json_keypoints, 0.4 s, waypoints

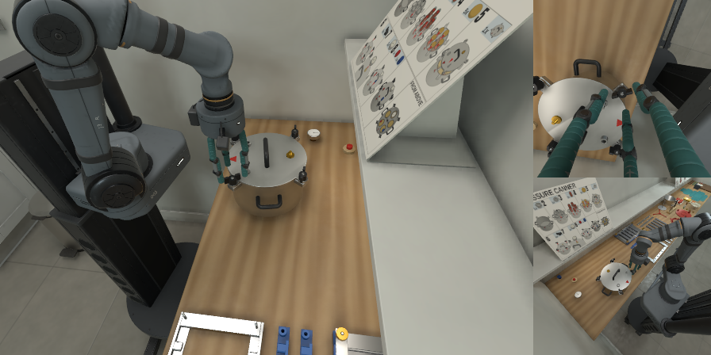R 336 83 186, 0 0 -100, -35 -94 1, 56. Base. Camera 626 -389 712, -26 65 -72, 94 34 -4
{"arm": {"points": [336.2, 83.2, 306.2, 349.0, 118.6, 186.0, 322.3, 47.0, 186.4]}, "base": [0.0, 0.0, 0.000]}

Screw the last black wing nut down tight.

{"arm": {"points": [337.4, 82.6, 285.5, 342.4, 99.5, 165.4, 331.4, 64.7, 165.5]}, "base": [0.0, -0.3, 0.000]}
